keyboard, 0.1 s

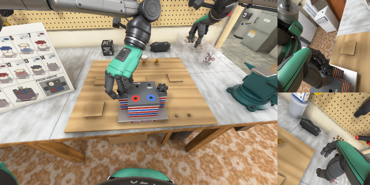R 282 237 554, 0 100 0, -6 0 100, 42, tips 15 18 124, 24 75 125, 7 75 125, -10 40 66, -22 39 60. L -56 257 243, 3 100 -8, 66 4 75, 46, tips 15 -17 124, 24 -77 125, 7 -77 125, -10 -39 64, -22 -39 58. Base. Head 3 44. Camera 394, 0 75 66, 100 0 0

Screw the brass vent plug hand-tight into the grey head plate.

R> a16 f8 w1 x8 L> q12
